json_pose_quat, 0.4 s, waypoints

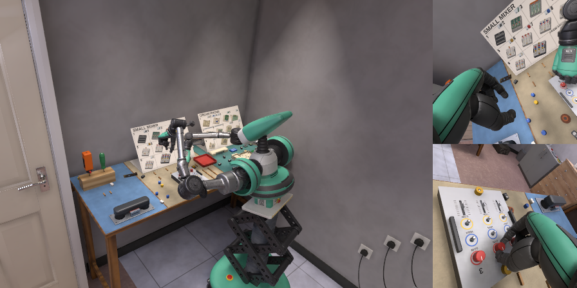R 505 148 52, 1 2 -100, -55 84 2, 4, tips 15 33 124, 16 61 126, 6 43 72, -10 40 63, -21 39 57. L 473 330 291, 0 0 -100, -98 17 0, 13, tips 16 -27 124, 15 -67 125, 6 -44 74, -10 -40 66, -21 -39 59. Base. Camera -560 1319 1065, 52 -72 -45, -78 -62 8
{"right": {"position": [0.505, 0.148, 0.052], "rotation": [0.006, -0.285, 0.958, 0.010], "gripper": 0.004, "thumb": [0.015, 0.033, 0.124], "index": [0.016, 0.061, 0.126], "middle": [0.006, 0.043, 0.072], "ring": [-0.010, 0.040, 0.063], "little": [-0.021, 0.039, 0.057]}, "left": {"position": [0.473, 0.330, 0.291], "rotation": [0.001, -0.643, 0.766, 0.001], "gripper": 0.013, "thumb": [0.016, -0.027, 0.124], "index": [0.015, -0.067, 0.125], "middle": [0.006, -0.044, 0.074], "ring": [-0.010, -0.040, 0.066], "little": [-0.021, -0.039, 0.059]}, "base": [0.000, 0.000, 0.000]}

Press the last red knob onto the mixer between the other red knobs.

{"right": {"position": [0.506, 0.148, 0.057], "gripper": 0.000, "thumb": [0.015, 0.038, 0.123], "index": [0.016, 0.055, 0.124], "middle": [0.006, 0.044, 0.068], "ring": [-0.010, 0.041, 0.061], "little": [-0.021, 0.040, 0.055]}, "left": {"gripper": 0.014, "thumb": [0.015, -0.027, 0.124], "index": [0.016, -0.067, 0.125], "middle": [0.006, -0.043, 0.074]}}
